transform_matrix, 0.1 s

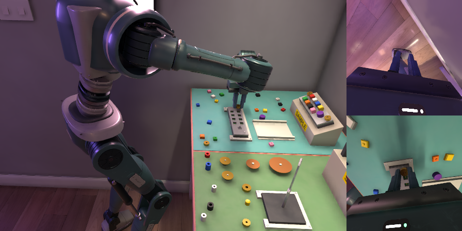R 510 -178 840, 0 0 -100, 86 -52 0, 19. L -7 320 404, -3 -1 -100, 100 1 -3, 21. Base. Camera -250 -831 1454, 45 68 -57, 84 -54 1
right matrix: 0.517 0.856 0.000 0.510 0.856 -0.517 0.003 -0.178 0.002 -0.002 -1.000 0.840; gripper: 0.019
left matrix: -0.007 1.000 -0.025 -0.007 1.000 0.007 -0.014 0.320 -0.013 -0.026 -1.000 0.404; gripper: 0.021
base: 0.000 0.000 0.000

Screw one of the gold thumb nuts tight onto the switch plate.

right matrix: 0.852 0.524 0.001 0.510 0.524 -0.852 0.002 -0.178 0.002 -0.002 -1.000 0.840; gripper: 0.010
left matrix: -0.008 1.000 -0.025 -0.007 1.000 0.007 -0.014 0.320 -0.013 -0.025 -1.000 0.404
